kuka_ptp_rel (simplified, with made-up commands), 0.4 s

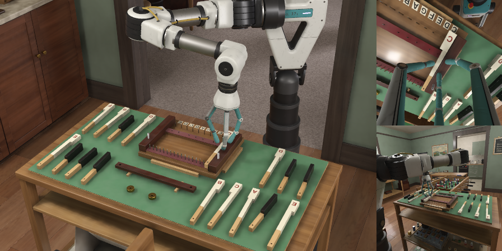R joints 110 71 -112 136 89 -86 7, 425 -304 76, -1 -6 -100, 53 84 -5, 35, tips 0 -21 199, 23 12 201, -22 12 201. Torso joints 344. Base. Camera 1845 -456 1072, -84 2 -54, 4 100 -3

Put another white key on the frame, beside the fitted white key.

PTP_REL {A1 0.77, A2 0.04, A3 1.03, A4 -0.01, A5 1.43, A6 -1.05, A7 -0.14}
GRIP(28.9)
SET_index({index_x -5.9, index_y -1.8, index_z -1.8})
SET_middle({middle_x 2.6, middle_y -1.5, middle_z -0.5})
